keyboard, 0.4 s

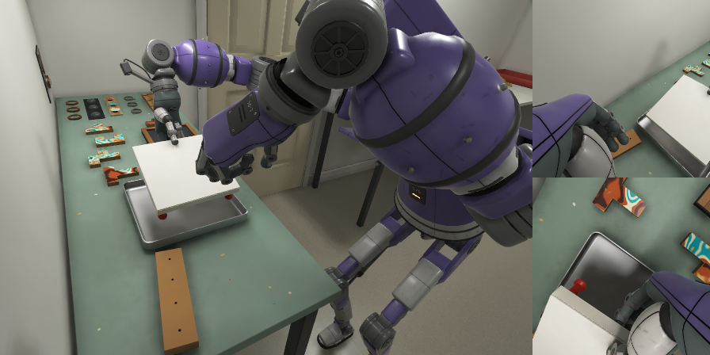R -185 338 647, 49 33 -80, -18 94 28, 12, tips 16 33 123, 24 60 125, 7 60 125, -10 43 56. L -10 212 365, 16 85 50, 96 -25 14, 44, tips 15 -17 124, 24 -76 126, 6 -76 125, -10 -40 66. Base. Camera 481, 5 53 85, 100 -10 0

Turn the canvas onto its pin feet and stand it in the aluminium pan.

R> d2 f36 s2 i2 e1 j2 x12
